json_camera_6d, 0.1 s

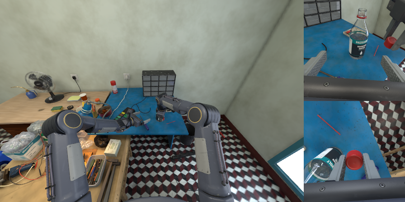R 85 139 828, 8 70 71, -37 69 -63, 33. L -67 125 820, 65 -16 74, 73 41 -55, 110. Camera 750, 0 -81 -59
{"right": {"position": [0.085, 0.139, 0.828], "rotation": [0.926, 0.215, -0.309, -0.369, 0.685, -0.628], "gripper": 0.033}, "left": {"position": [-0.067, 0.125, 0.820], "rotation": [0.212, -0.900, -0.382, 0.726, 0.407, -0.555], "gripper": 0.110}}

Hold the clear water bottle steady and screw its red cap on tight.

{"right": {"position": [0.094, 0.101, 0.796], "rotation": [0.995, -0.048, -0.092, -0.023, 0.759, -0.650], "gripper": 0.000}, "left": {"position": [-0.031, 0.128, 0.853], "rotation": [0.212, -0.899, -0.382, 0.726, 0.407, -0.554], "gripper": 0.110}}
